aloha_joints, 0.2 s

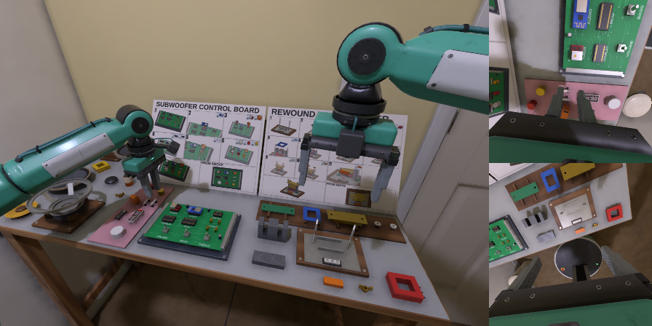R joints 117 17 -87 95 116 -98 80, 501 9 246, 0 0 -100, 0 -100 0, 110. L joints 73 74 -59 102 89 -105 -59, 527 488 82, 0 -1 -100, -100 -7 0, 25. Torso joints 462. Base. Camera 138 37 478, 80 33 -50, 38 -92 0
[1.276, 1.292, -1.028, 1.781, 1.547, -1.830, -1.037, 0.23, 2.034, 0.301, -1.523, 1.655, 2.030, -1.710, 1.399, 1.00, 0.462, 0.000, 0.000, 0.000]

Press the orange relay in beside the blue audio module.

[1.257, 1.348, -1.016, 1.699, 1.538, -1.817, -1.251, 0.23, 2.033, 0.302, -1.523, 1.655, 2.029, -1.710, 1.397, 1.00, 0.462, 0.000, 0.000, 0.000]
